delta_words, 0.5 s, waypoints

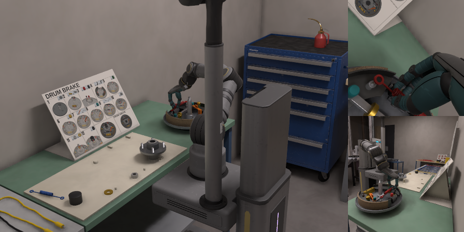R -19 736 1899, 0 100 0, -84 0 54, 7, tips 12 26 105, 20 46 105, 4 46 105. Base. Camera 1689, -1 38 92, 100 3 0

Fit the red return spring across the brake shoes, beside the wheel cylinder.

R right 1 down 17 near 1 cw 1 close 7t501518494i498493498m500492496 B500500500
